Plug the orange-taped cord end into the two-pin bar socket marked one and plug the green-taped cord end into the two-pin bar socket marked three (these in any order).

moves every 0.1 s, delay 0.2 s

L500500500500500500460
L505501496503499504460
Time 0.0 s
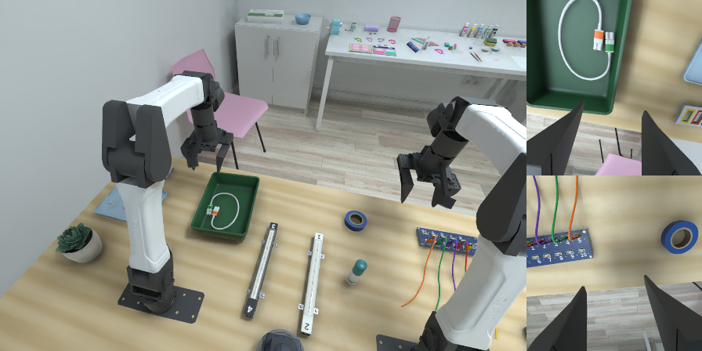C547 R603634349499600498402499521075 L458635379500600498402501520075

L512502489507499509460
L520503481511498515466
L525503476515498519500
L521510477514497518500
L512520480511497514500
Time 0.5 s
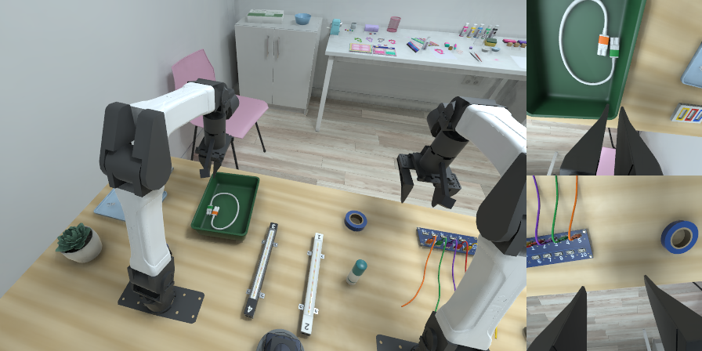C547 R603634349499600498402499521075 L464637374486599507403485518015

L502525486507498509500
L494525492504500505500
L491521497
L492516498
L494510499501500500500
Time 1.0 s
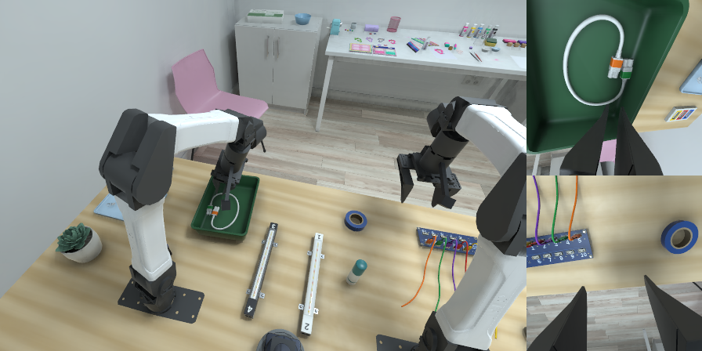C547 R603634349499600498402499521075 L467648367468593518407466513015

hold
hold
hold
L491506499498499500500
L486514497496498500500
L484516497495498500500
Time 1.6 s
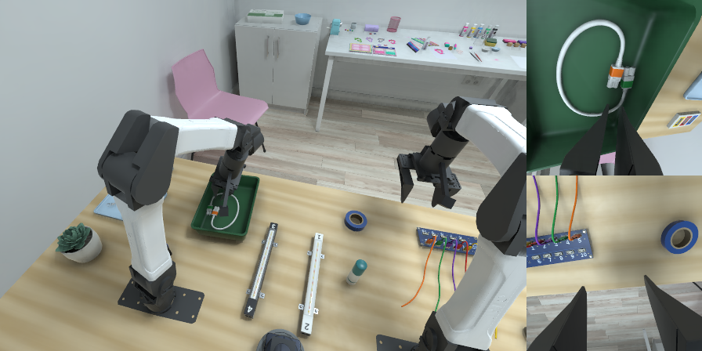C547 R603634349499600498402499521075 L466652366468593518407466513015

L488515498
L491517499
L493519498
L497513499499500494500
L500506500501500487500
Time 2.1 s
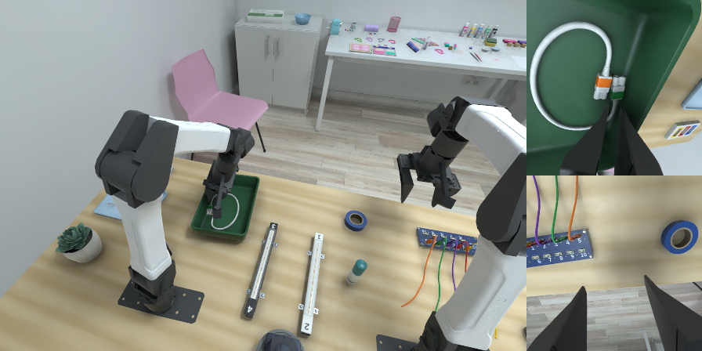C547 R603634349499600498402499521075 L460658366468594514407466512015

L504502500503500481500
L507502500504500479500
L510501499504501480500
L511500499505501483500
L508500499503500488500
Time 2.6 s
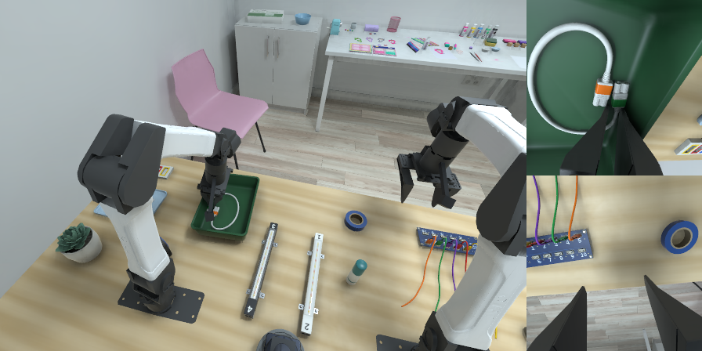C547 R603634349499600498402499521075 L460660366487598517402485511015

L504499500502500494500
L502499500
hold
hold
L501499500500500499485
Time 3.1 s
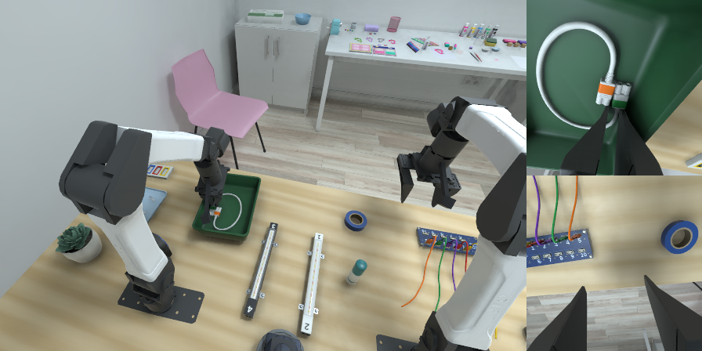C547 R603634349499600498402499521075 L463661366503598521401500512015

hold
hold
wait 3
L506481501501500499500
L510462501
L513444502504500499500
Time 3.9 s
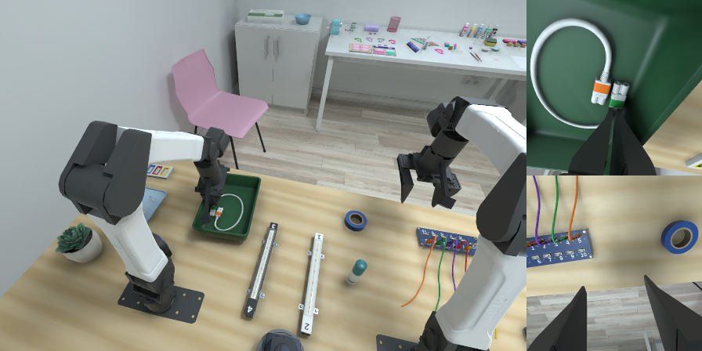C547 R603634349499600498402499521075 L463661366503598521401500512006

L514438502506500498500
L514436500508500496500
L514437499510499495500
L513437498511499495500
L514435498512500495500
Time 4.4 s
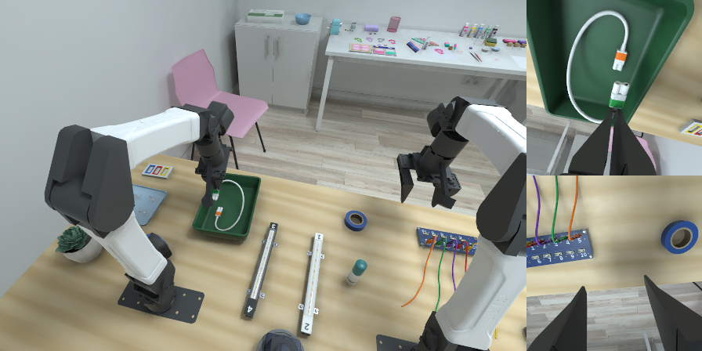C547 R603634349499600498402499521075 L468638366505597526401502512006

L513435499512500494500
L515437498511499494500
L522443498510499494500
L532451498508500494500
L543464498505500493500
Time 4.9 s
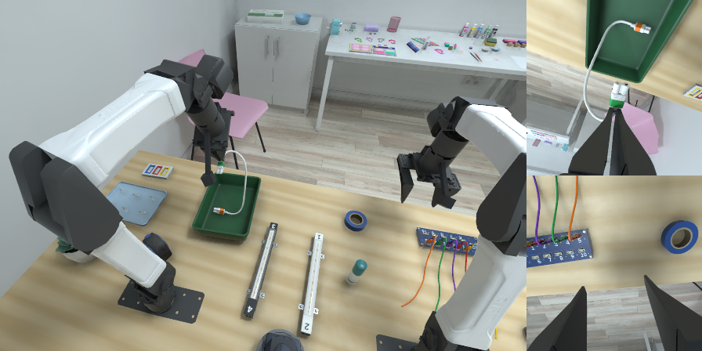C547 R603634349499600498402499521075 L475609366513590542401509512006

L551474497504499493500
L558484495503499493500
L560492495502500493500
L562500495501500494500
L563506495500499496500
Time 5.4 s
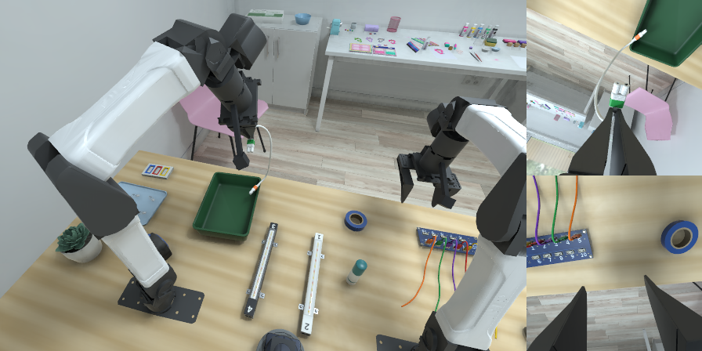C547 R603634349499600498402499521075 L496592365524583551403520513006

L561514494498499498500
L556522493497500500500
L546534493495500503500
L537544495493500506500
L522555498492500510500
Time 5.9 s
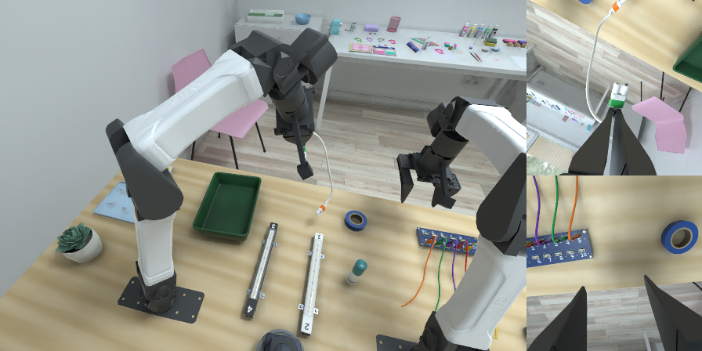C547 R603634349499600498402499521075 L525597362528583549404525513006

L508561499491501512500
L493558501492503512500
L483554502493505510500
L474553507495507508500
L468551508495508507500
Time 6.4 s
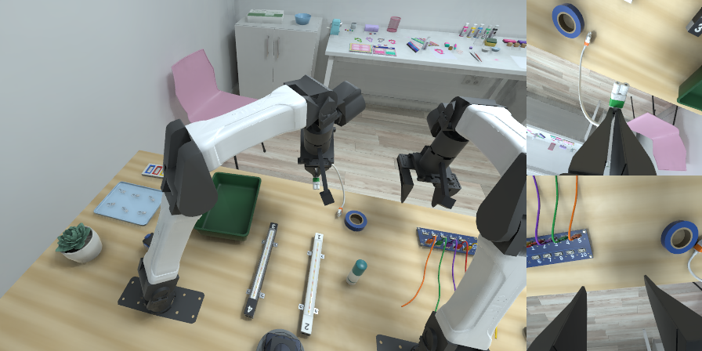C547 R603634349499600498402499521075 L533621360515592537401511512006

L468544507496509505500
L472537505497508504500
L476530500499506502500
L481525495499504501500
L485518492
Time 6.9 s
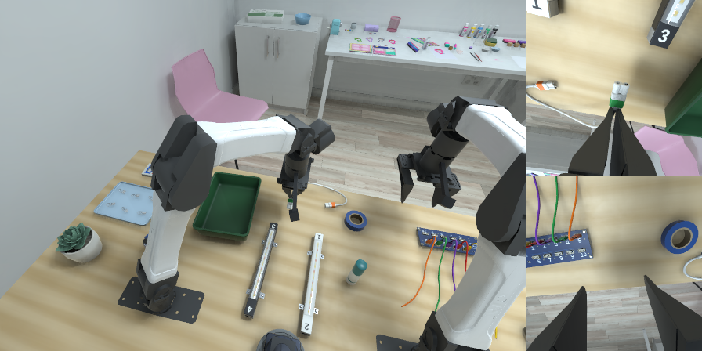C547 R603634349499600498402499521075 L519647363506596528403499524006

L490513493
L494506495
hold
hold
hold
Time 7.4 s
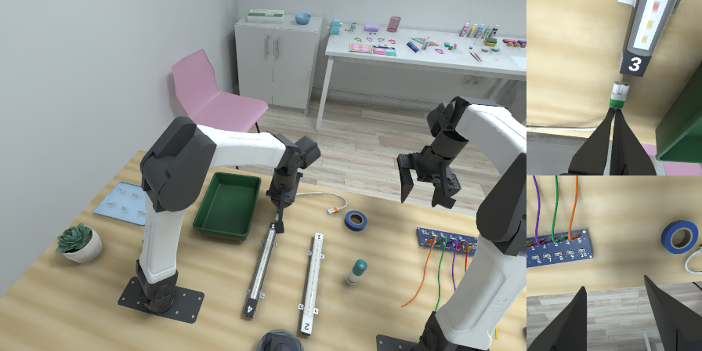C547 R603634349499600498402499521075 L513657360505596526404498527006

L497501498498499499500
L495505496495498499500
L494505491495499499500
L495503485496500500500
L493503481495500502500
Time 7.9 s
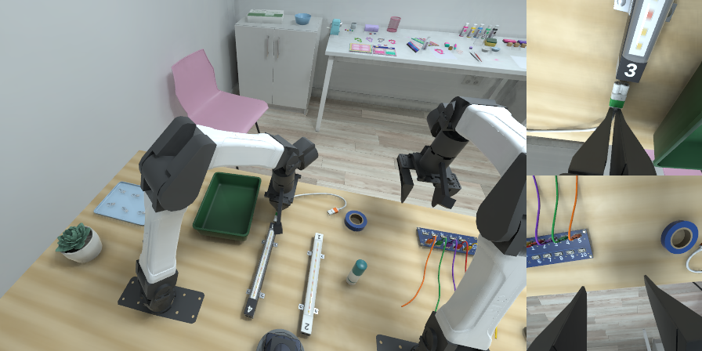C547 R603634349499600498402499521075 L512658359506597523403499526006

L493501480494501502500
L494502479
L494503479
L491505479493502504500
L486506477491502506500
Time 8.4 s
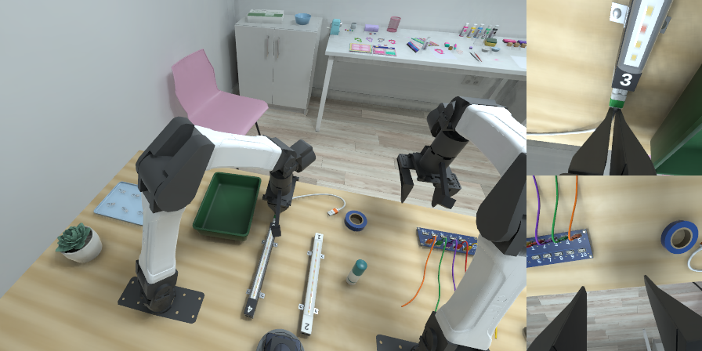C547 R603634349499600498402499521075 L511659357506597522403500526006

L484504469488502507500
L483503462486502507500
L483503462486502507500
L484503462
hold
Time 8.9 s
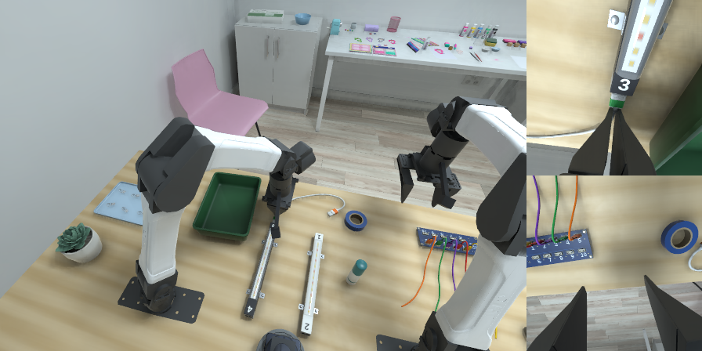C547 R603634349499600498402499521075 L510660356505598521403499526006

hold
L478503452481503509500
L472503442477504512500
L466503432473504514500
L460502423469504517500
L456500414465505519500
L451499405462505521500
L447497396458505523500
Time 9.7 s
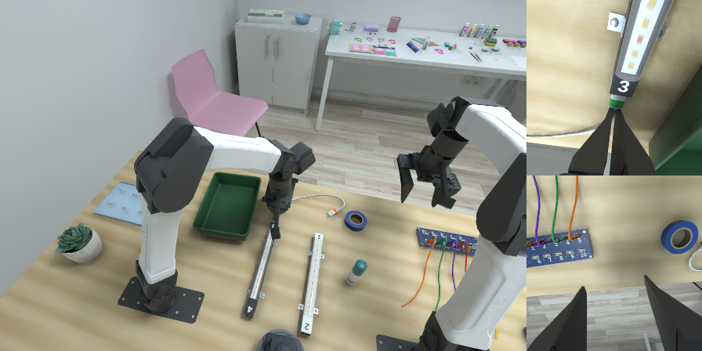C547 R603634349499600498402499521075 L510660355504598521404499526006

L442495388454505525500
L436491378449505528500
L430487367444505531500
L429486365443504532500
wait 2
L455492410462503520500
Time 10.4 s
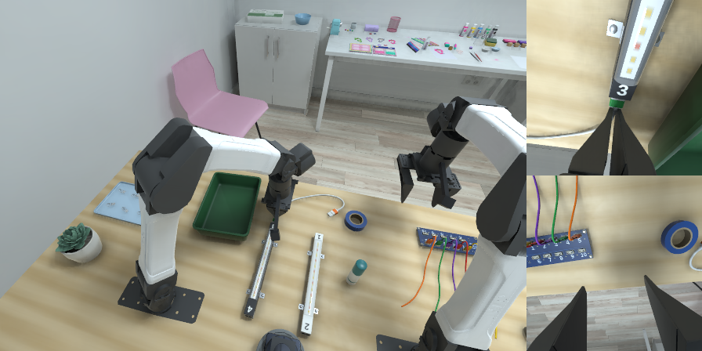C547 R603634349499600498402499521075 L510660354504598521404499526006

L477497453480502509500
L494495489495499501500
L507491519507497495500
L510489526510496494500
L509489524510497494500
L505492512505499497500
L501496500501500499500
L500496498500500500500
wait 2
L500493501500500499510
L502488501501500499508
L503476499
L501463499
L498449500501500498500
L493444502500501498500
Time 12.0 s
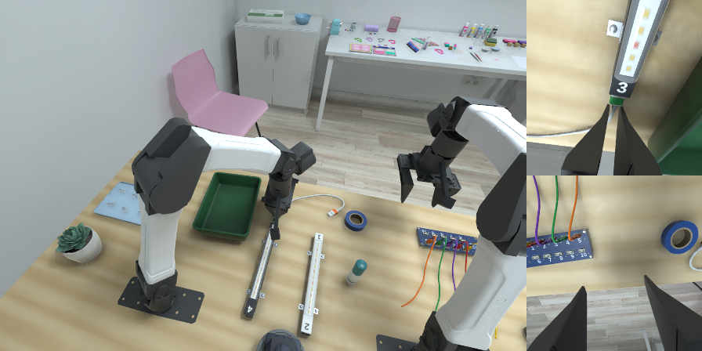C547 R603634349499600498402499521075 L510657355505597522403499526014

L479447504498502498500
L464455507497502499500
L455463509496502499500
L456467509496503499500
L459470508496503498500
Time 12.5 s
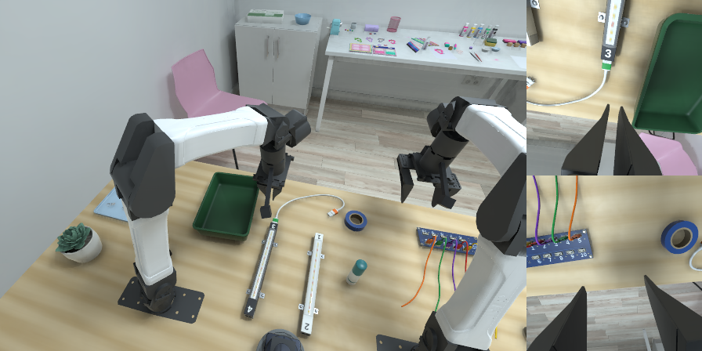C547 R603634349499600498402499521075 L503636356506598519404501527014

L463472507497503498500
L468476506498502498500
L474480504499502499500
L484486502
L494491501500501499500
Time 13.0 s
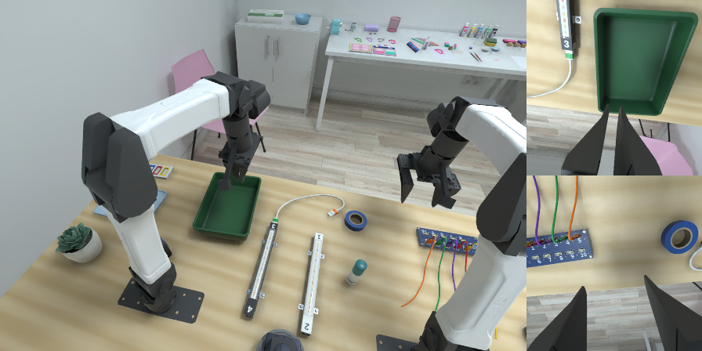C547 R603634349499600498402499521075 L483624360507599512405503531014

hold
hold
R485503504503508498460
R469506508505516496460
R455509511507523495466
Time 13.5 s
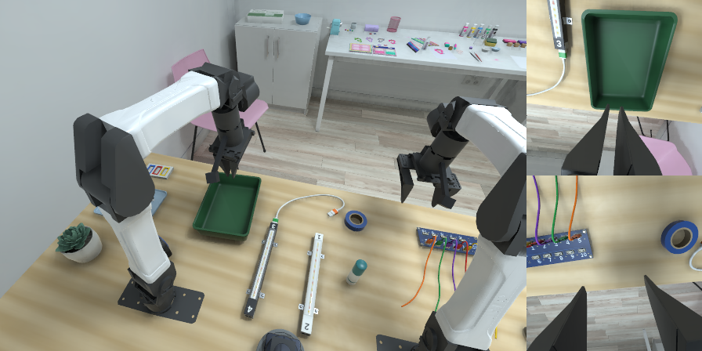C547 R603634349499600498402499521075 L479621360507599511405503532014

R449509514508526494500
R446511515508529493500
R446514515508529493500
R449518512507527493500
R455522511506524494500
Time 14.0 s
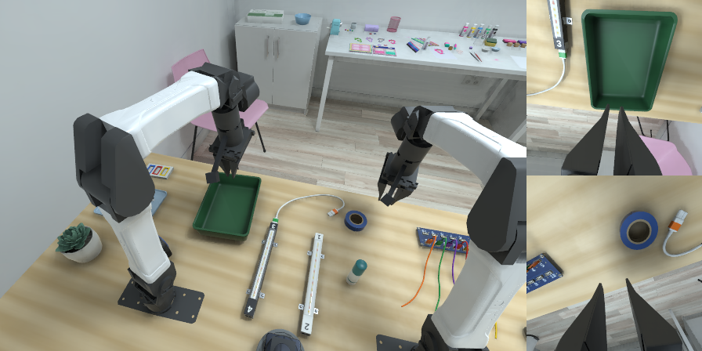C547 R583639355508599507416503555030 L479621360507599511405503532014

R463526509504520495500
R470528506503516496500
R478525503501512496500
R484520502501509497500
R491513501
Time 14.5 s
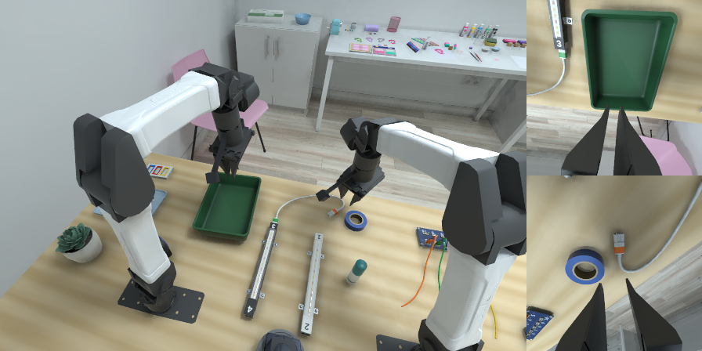C547 R562648361519597513443501582030 L479621360507599511405503532014

R496507501
hold
hold
R500518498499503499500
R500530497498505500500
R500534497497504500500
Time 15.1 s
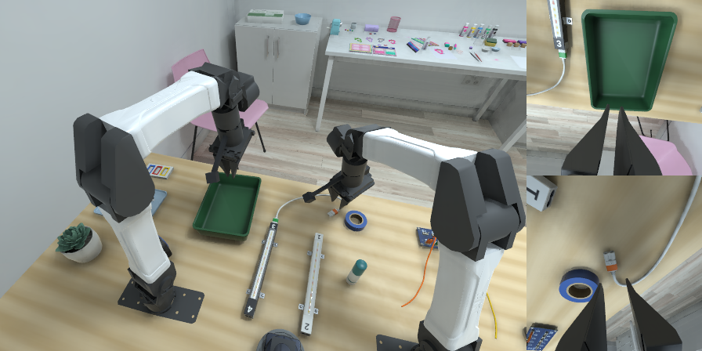C547 R558652361522597513449500586030 L479621360507599511405503532014

R499526498498502500500
R500516499
R501509498
hold
hold
